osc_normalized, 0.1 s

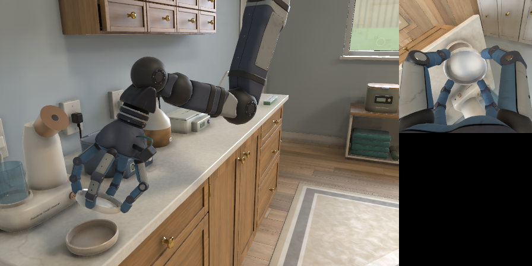R 214 428 97, 21 42 -88, 91 24 33, 82, tips 0 -49 146, 49 0 146, 0 49 146, -49 0 146. Base. Camera -189 844 389, 40 -87 -29, -91 -42 -1

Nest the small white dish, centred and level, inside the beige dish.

[-0.001, 0.000, 0.002, -0.009, 0.002, 0.000, 0.11, 0.000, 0.000, 0.000, 0.000, 0.000, 0.000, 0.000, 0.000, 0.000, 0.000, 0.000, 0.000, 0.000, 0.000, 0.000]
